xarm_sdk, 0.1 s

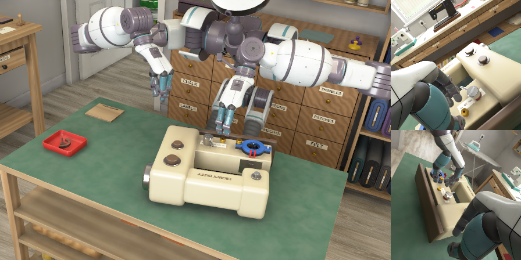R 687 -70 204, 0 -1 -100, 46 89 0, 5, tips 22 40 153, 24 77 155, 9 54 93. L 689 179 157, 2 -1 -100, -99 -12 -1, 28, tips 21 -34 153, 34 -82 154, 9 -82 155. Base. Camera 1873 537 874, -80 -31 -52, -41 91 8
right.set_servo_cartesian([687.2, -70.1, 204.1, -179.8, 0.4, 152.3])
right.set_gripper_position(36)
right.move_thumb(21.7, 40.1, 153.0)
right.move_index(23.5, 76.8, 155.3)
right.move_middle(8.7, 54.4, 92.8)
left.set_servo_cartesian([689.2, 179.1, 156.8, -179.2, -0.7, -83.1])
left.set_gripper_position(197)
left.move_thumb(21.4, -34.1, 152.9)
left.move_index(33.5, -81.9, 154.4)
left.move_middle(9.2, -82.3, 154.5)
base.move(0.0, 0.0, 0.0)

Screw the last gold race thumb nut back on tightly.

right.set_servo_cartesian([686.9, -70.0, 204.6, -179.9, 0.4, 152.3])
right.move_thumb(21.9, 40.2, 153.0)
right.move_middle(8.7, 54.5, 92.3)
left.set_servo_cartesian([689.0, 176.7, 146.3, -179.0, 0.3, -74.8])
left.move_thumb(21.2, -34.2, 152.9)
left.move_index(33.5, -82.4, 154.4)
left.move_middle(9.2, -82.2, 154.5)
base.move(0.0, 0.1, 0.0)
